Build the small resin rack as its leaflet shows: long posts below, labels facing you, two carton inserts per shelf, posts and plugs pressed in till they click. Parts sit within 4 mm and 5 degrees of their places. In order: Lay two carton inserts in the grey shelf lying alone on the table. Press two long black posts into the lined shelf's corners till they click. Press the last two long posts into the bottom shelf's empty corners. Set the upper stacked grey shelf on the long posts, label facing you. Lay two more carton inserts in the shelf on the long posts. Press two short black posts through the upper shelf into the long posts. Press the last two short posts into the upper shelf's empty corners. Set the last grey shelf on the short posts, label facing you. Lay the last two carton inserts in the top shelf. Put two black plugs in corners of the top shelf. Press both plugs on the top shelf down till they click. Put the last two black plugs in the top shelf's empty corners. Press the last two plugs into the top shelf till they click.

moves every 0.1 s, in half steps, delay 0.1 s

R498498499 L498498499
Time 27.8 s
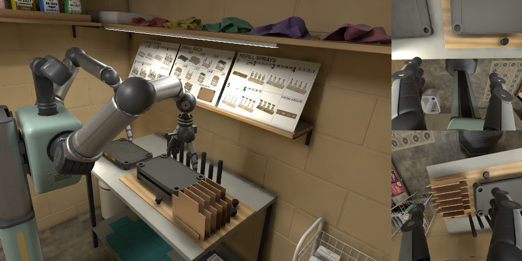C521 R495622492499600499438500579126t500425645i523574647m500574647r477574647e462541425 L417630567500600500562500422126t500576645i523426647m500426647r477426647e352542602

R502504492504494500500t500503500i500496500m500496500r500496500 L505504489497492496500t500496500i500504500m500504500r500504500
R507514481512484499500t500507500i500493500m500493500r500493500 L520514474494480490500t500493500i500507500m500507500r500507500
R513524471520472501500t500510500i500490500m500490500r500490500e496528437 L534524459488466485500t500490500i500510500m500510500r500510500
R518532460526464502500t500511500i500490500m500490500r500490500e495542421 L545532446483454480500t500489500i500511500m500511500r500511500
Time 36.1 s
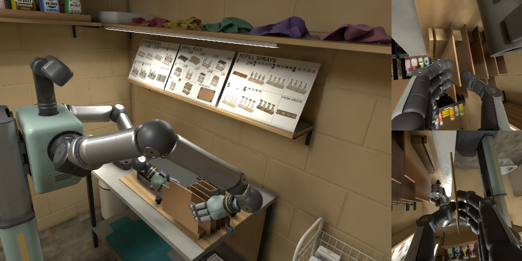C521 R510653452433557548439495421000t500492643i523508647m500508647r477508646e476565414 L493675505581552471545477586015t500517645i523484647m500484647r477484647e403612593

hold
hold
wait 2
R496496500
R493496501 L496498503
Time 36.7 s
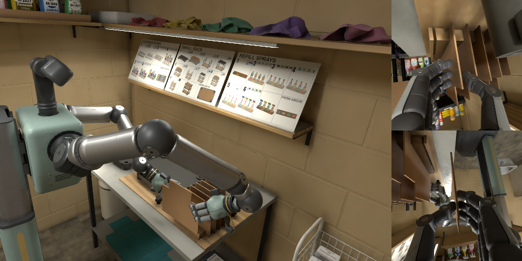C521 R510653452433557548439495421000t500492644i523508647m500508647r477508646e476565414 L494676504581552471545477586015t500517645i523484647m500484647r477484647e404613593

hold
Rt500510495i500490495
hold
Li500501500m500501500r500501500
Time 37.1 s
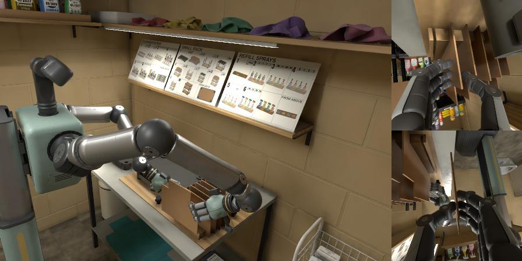C521 R509652452433557548439495421000t500492644i523508646m500508647r477508646e476565414 L494676505581552471545477586015t500517645i523484647m500484647r477484647e404613593

Lt500496500i500504500m500504500r500504500
Lt500495500i500505500m500505500r500505500
Li500505500m500505500r500505500
Lt500495500i500505500m500505500r500505500
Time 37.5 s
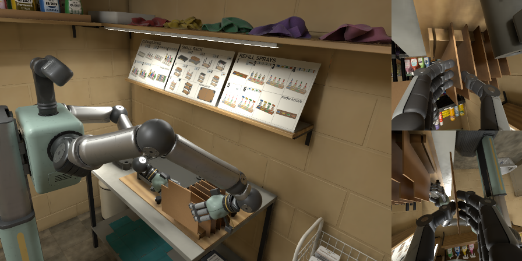C521 R510652452433557548439495421000t500491643i523507646m500507646r477508646e476565414 L494676505581552471545477586009t500514645i523488647m500488647r477488647e404613593

Lt500495500i500505500m500505500r500505500
Li500505500m500505500r500505500
Lt500499500i500501500m500501500r500503500
Lt500493497i500503498m500503498r500503498
Lt500487494i500506497m500506497r500505497
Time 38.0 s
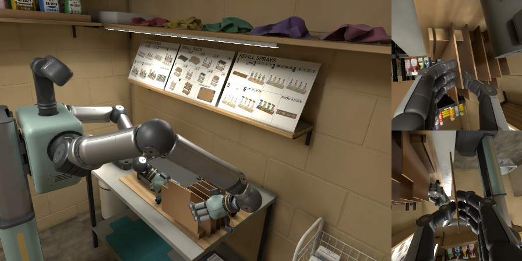C521 R510652452433557548439495421000t500491643i523507646m500507646r477508646e476565414 L494676504581552471545477586002t500512645i523491647m500492647r477492647e404613593

Lt500483491i500508496m500508496r500507496
L497482501499502502500
L497460501499504502500i500509497m500508497r500508497e500472504
L499460502495512506500t500485493i500508497
L501476503490522511500r500509497
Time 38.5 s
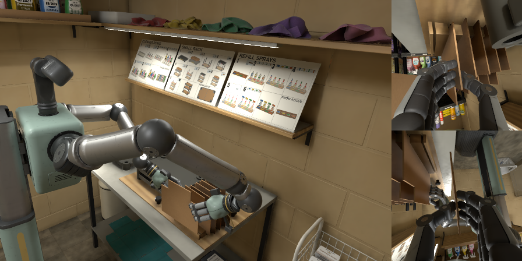C521 R510652452433557548439495421000t500491643i523507646m500507646r477508646e476565414 L494671504579552468549479585000t500510644i523492646m500492646r477492646e403610594

L503486504487528513500
L503488504487530513500
L503490504487530513500
L503488504487530513500
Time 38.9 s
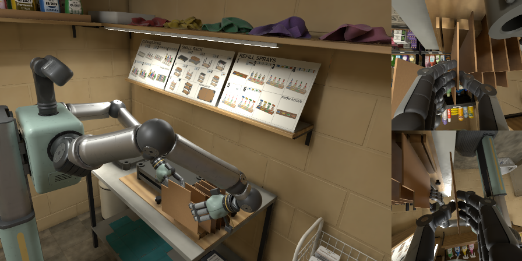C521 R510652452433557548439495421000t500491643i523507646m500507646r477508646e476565414 L494668504564556448567492574000t500509644i523492646m500492647r477492647e400607598

L501476503488528514500
Rt500510496m500490495 L501460503488528514500t500488494i500509496m500509496r500510495
L500464500491520509500
L497484501
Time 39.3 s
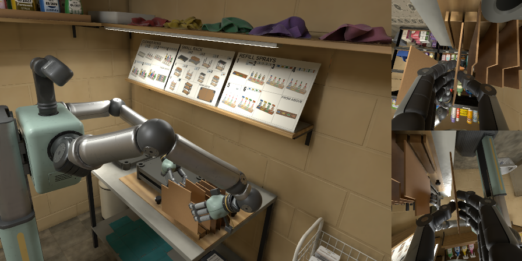C521 R510652452433557548439495421000t500491644i523507646m500507646r477508646e476565414 L495662505546556431581505559000t500508644i523492647m500492647r477492647e400604598

hold
hold
R480480512495510502500 L470488516496492503500
R465462525491520504500 L441480533494484508500e452490550
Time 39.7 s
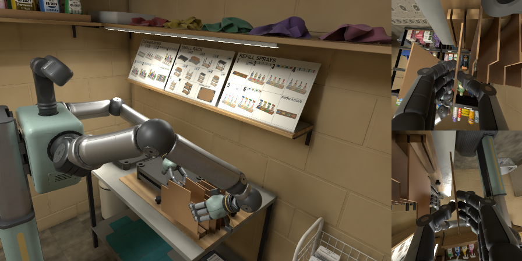C521 R509652452433557548438494422000t500491644i523507646m500507646r477507646e476565414 L494661505545556430581507558000t500508644i523492647m500492647r477492647e401604598

R455454531490522506500 L425474538491480509500
R456456529490524506500 L426474536492480507500
R459458528490524506500 L430478536491480509500
R463462524490522506500 L439480532491484509500
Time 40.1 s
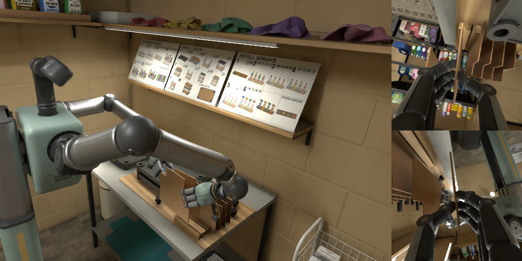C521 R501643459441559555425486435000t500491644i523507646m500507646r477507646e466560404 L479656514552555434571515569000t500508644i523492647m500492647r477492647e388602610

R477476515494514504500 L462486521496490504500
L485494508
hold
hold
